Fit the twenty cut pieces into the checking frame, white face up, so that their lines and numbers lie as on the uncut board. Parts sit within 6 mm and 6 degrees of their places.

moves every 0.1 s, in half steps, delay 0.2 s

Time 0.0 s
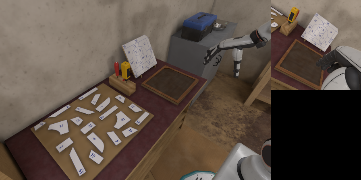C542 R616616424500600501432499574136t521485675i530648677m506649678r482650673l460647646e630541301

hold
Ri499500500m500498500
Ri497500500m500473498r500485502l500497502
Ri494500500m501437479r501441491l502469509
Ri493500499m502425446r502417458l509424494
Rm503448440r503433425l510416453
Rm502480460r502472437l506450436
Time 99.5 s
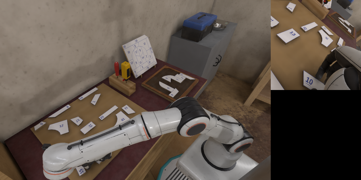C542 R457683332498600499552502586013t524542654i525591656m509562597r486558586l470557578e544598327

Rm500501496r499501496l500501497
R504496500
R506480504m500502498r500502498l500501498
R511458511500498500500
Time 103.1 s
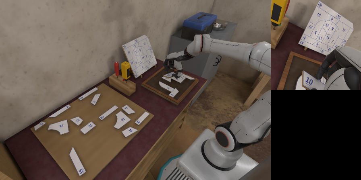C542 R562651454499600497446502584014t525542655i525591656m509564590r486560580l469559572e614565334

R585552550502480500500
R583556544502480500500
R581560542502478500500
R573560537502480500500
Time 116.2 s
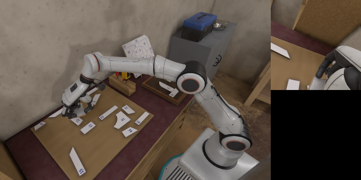C542 R433660380502600500412502452021t524537655i525595657m509564589r485560580l469560573e557589367

B490440500
R502498500 B490438500
B490440500
B490444500
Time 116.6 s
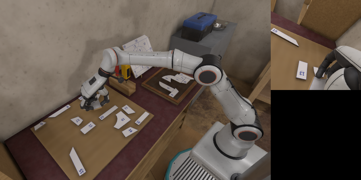C542 R453659392501600500412501452021t524537655i525595657m509564589r485560580l469560573e577589380

B491450500
B493459500
B495470500
B497482500
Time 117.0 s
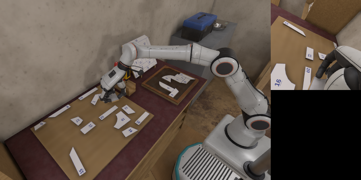C542 R474659406501600500412501452021t524537655i525595657m509564589r485560580l469560573e598589393

hold
hold
hold
hold
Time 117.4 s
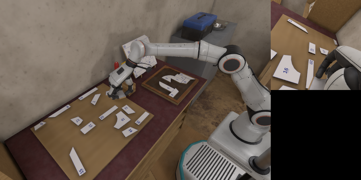C542 R482659411501600500412501452021t524537655i525595657m509564589r485560580l469560573e606589398

hold
R521498512
R542500523500498500500
R569498539500494500500
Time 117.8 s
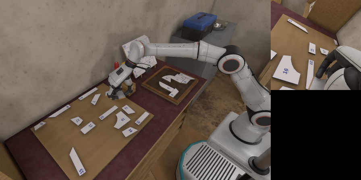C542 R482659410501600500412501452021t524537655i525595657m509564589r485560580l469560573e605589398

R587498548500492500500
R596500555498492500500
R598500557498490498500
R598500559498490498500
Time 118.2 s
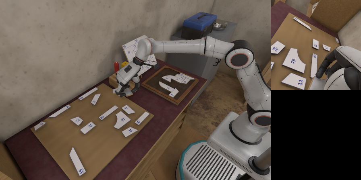C542 R494660418501600501414501449021t524537655i525595657m509564589r485560580l469560573e614583399

R596500561500490498500
R594498565500490498500
R589498571500490496500
R585500576498490496500t502517494i501486494r500501499
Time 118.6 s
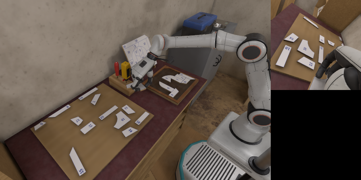C542 R515660431500600500418500443021t524537655i525595657m509564589r485560580l469560573e626577401

R580506580498490496500
R578510582500490496500
R578512582500490498500
R578512582500490498500
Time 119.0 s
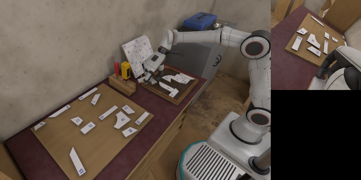C542 R533661447500600500422500437021t525537655i524595656m509564589r485561579l469560572e631576406

R578512582500490498500
R578514582500490496500
R578516582500490496500
R578518580500490498500
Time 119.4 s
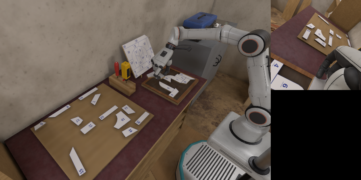C542 R549663465500600500427500432021t525537655i524595657m509564589r486561579l469560572e634578414

R578520580500490498500
R576524580500490496500
R573528575500492496500
R554532556500494498500
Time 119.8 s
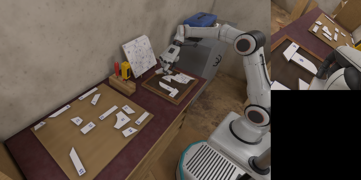C542 R565667482500600500432500426021t525537655i524595657m509564589r486561579l469560572e636583424

R536530535
R517518515
hold
hold
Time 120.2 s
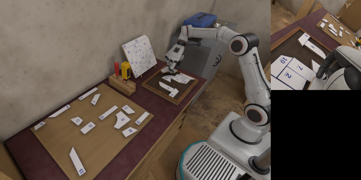C542 R577674495501600499436500423021t525537655i524595657m509564589r486561579l469560572e637589433

hold
hold
hold
R498500496
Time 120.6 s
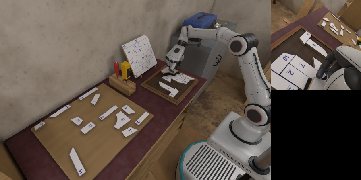C542 R578674496502600500436501423021t525537655i524595657m509564589r486561579l469560572e637589433

hold
hold
hold
R500504496502494502500
R500512496504488502500
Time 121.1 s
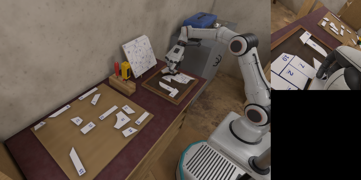C542 R577675495502600500436501423021t525537655i524595657m509564589r486561579l469560572e637589433

R500516496504488502500
R500516496502492500500
R500510498
R500506498
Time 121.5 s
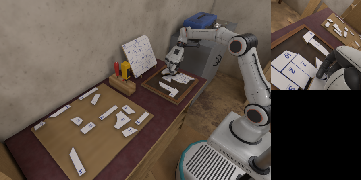C542 R577677495501600502441502419021t525537655i524595657m509564589r486561579l469560572e637589433

R502504500
R502504498
R502502496
R504502494
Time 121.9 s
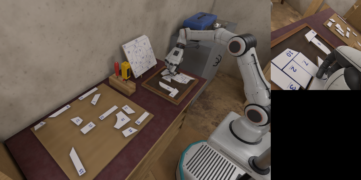C542 R577679495501600502442502419021t525537655i524595657m509564589r486561579l469560572e636590434

hold
R502502496t500512495i502489496
Rt500504499i501496499
Rt500499500i500501500
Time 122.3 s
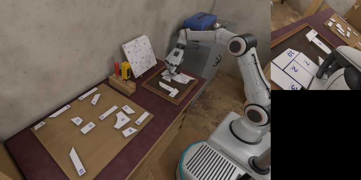C542 R577680494501600502442502419021t525537655i524595657m509564589r486561579l469560572e636590433

Ri500502500
Rt500498500
Rt500498500i500503500
Rt500498500i499503501
